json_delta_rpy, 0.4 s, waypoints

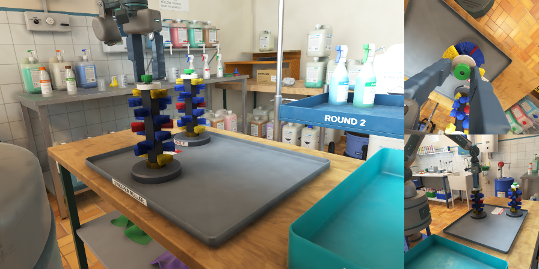R 577 120 262, 1 0 -100, 5 100 0, 42. Camera 15 -298 303, 87 41 -28, 41 -91 -4

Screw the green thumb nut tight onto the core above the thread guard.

{"arm": {"position": {"x": -14.9, "y": -5.9, "z": -0.5}, "rotation": {"roll": -0.5, "pitch": 0.2, "yaw": 50.6}}}
